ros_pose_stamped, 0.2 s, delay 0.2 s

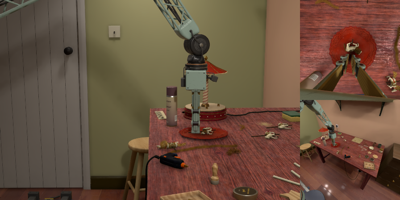R 892 232 28, 0 0 -100, -11 -99 0, 13. Camera 720 -1538 457, -1 98 -17, 100 1 -1
pose: {position: {x: 0.8920, y: 0.2320, z: 0.0281}, orientation: {x: -0.998, y: 0.055, z: -0.001, w: 0.001}}
gripper: {position: 0.0130}

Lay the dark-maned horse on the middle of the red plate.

pose: {position: {x: 0.8920, y: 0.2320, z: 0.0321}, orientation: {x: -0.998, y: 0.055, z: 0.000, w: 0.000}}
gripper: {position: 0.0220}
